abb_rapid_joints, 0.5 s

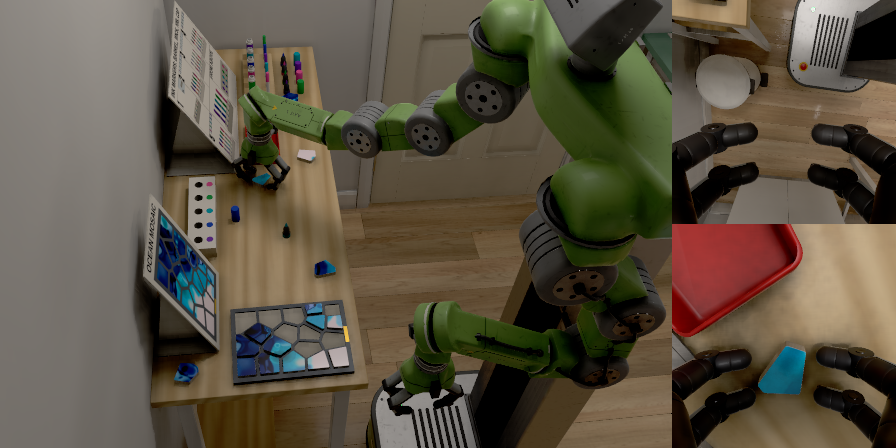R joints 37 34 13 36 149 100 -39, 510 -526 5, 0 0 -100, -87 49 0, 48, tips 18 -32 131, 18 32 131, -18 32 131, -18 -32 131. L joints -2 -47 32 133 110 160 118, 235 192 126, 0 0 -100, -99 -11 0, 40, tips 19 28 131, 18 -28 130, -18 -28 131, -18 28 130. Torso joints 771. Base. Camera 501 768 1302, -10 -65 -75, -99 10 4
T_ROB_R: MoveAbsJ [37.4,33.7,13.1,36.4,149.3,100.1,-39.2], vmax, fine, tool0;
T_ROB_R: g_MoveTo 48.2;
T_ROB_R: Set_thumb [18.1,-31.8,130.5];
T_ROB_R: Set_index [18.4,32.5,131.0];
T_ROB_R: Set_middle [-18.4,32.0,131.0];
T_ROB_R: Set_ring [-18.4,-31.8,130.9];
T_ROB_L: MoveAbsJ [-1.8,-47.3,31.6,132.7,109.8,159.5,118.2], vmax, fine, tool0;
T_ROB_L: g_MoveTo 40.0;
T_ROB_L: Set_thumb [18.6,28.1,130.9];
T_ROB_L: Set_index [18.4,-27.9,130.3];
T_ROB_L: Set_middle [-18.4,-28.2,130.5];
T_ROB_L: Set_ring [-18.4,27.8,130.3];
Set_torso [771.2];
Set_base [0.0,0.0,0.0];

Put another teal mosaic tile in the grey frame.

T_ROB_R: MoveAbsJ [37.4,33.6,13.2,36.5,149.3,100.1,-39.2], vmax, fine, tool0;
T_ROB_R: g_MoveTo 33.2;
T_ROB_R: Set_thumb [18.1,-23.9,130.6];
T_ROB_R: Set_index [18.4,24.4,131.0];
T_ROB_R: Set_middle [-18.4,24.3,131.0];
T_ROB_R: Set_ring [-18.4,-24.0,130.9];
T_ROB_L: Set_index [18.4,-27.9,130.2];
T_ROB_L: Set_middle [-18.4,-28.1,130.4];
T_ROB_L: Set_ring [-18.4,28.0,130.2];
Set_base [0.1,-0.1,0.0];
